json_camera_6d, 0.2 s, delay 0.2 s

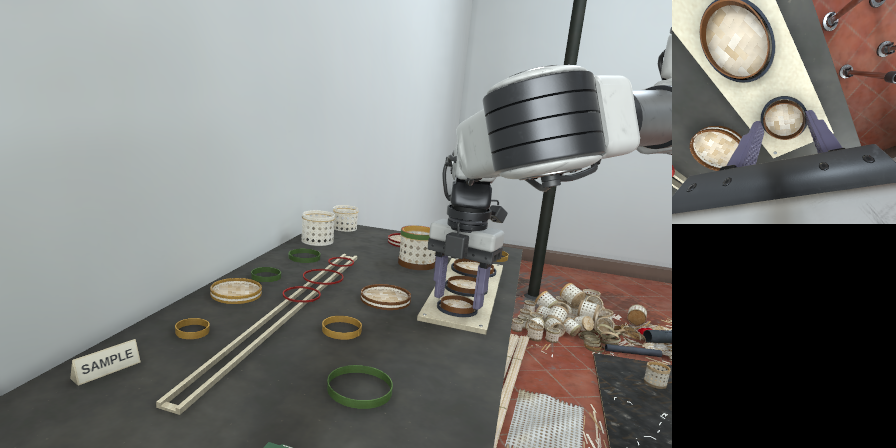R 207 121 874, -5 97 25, 80 19 -57, 59. Base. Camera 357, 5 -97 -25
{"arm": {"position": [0.207, 0.121, 0.874], "rotation": [0.600, -0.167, 0.782, 0.798, 0.192, -0.572], "gripper": 0.059}, "base": [0.000, 0.000, 0.000]}

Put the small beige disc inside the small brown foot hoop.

{"arm": {"position": [0.208, 0.106, 0.874], "rotation": [0.601, -0.166, 0.782, 0.797, 0.195, -0.572], "gripper": 0.059}, "base": [0.000, 0.000, 0.000]}
